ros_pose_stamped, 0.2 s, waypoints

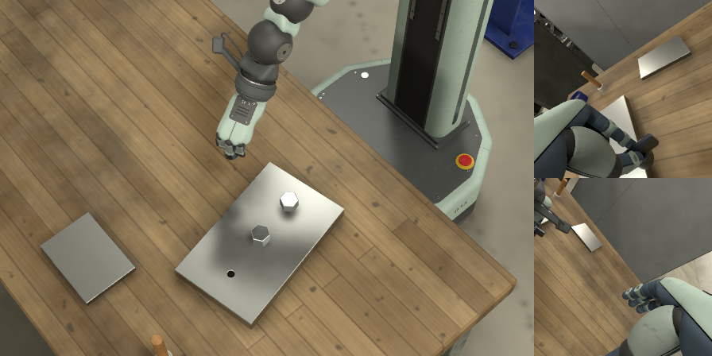R 456 -92 303, 0 0 -100, 100 0 0, 81, tips 13 -10 103, 18 89 104, 3 90 105, -11 90 102. L 610 146 119, 6 -12 -99, -89 -45 0, 0, tips 12 -29 104, 14 -44 106, 6 -38 52, -9 -36 47. Camera 1050 820 1353, -31 -41 -86, -76 65 -3
right_pose: {position: {x: 0.4562, y: -0.0922, z: 0.3025}, orientation: {x: -0.707, y: -0.707, z: 0.001, w: 0.000}}
right_gripper: {position: 0.0806}
right_thumb: {thumb_x: 0.0125, thumb_y: -0.0103, thumb_z: 0.1033}
right_index: {index_x: 0.0178, index_y: 0.0890, index_z: 0.1043}
right_middle: {middle_x: 0.0033, middle_y: 0.0896, middle_z: 0.1053}
right_ring: {ring_x: -0.0106, ring_y: 0.0899, ring_z: 0.1022}
left_pose: {position: {x: 0.6102, y: 0.1460, z: 0.1191}, orientation: {x: 0.849, y: -0.524, z: 0.060, w: 0.035}}
left_gripper: {position: 0.0000}
left_thumb: {thumb_x: 0.0121, thumb_y: -0.0288, thumb_z: 0.1043}
left_index: {index_x: 0.0137, index_y: -0.0441, index_z: 0.1058}
left_middle: {middle_x: 0.0056, middle_y: -0.0381, middle_z: 0.0525}
left_ring: {ring_x: -0.0090, ring_y: -0.0356, ring_z: 0.0473}

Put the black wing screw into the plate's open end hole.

right_pose: {position: {x: 0.4556, y: -0.0928, z: 0.3028}, orientation: {x: -0.707, y: -0.707, z: 0.001, w: 0.000}}
left_pose: {position: {x: 0.6708, y: 0.2174, z: 0.1226}, orientation: {x: 0.912, y: -0.404, z: 0.065, w: 0.025}}
left_thumb: {thumb_x: 0.0135, thumb_y: -0.0409, thumb_z: 0.1006}
left_index: {index_x: 0.0164, index_y: -0.0323, index_z: 0.1010}
left_middle: {middle_x: 0.0056, middle_y: -0.0373, middle_z: 0.0533}
left_ring: {ring_x: -0.0091, ring_y: -0.0357, ring_z: 0.0474}
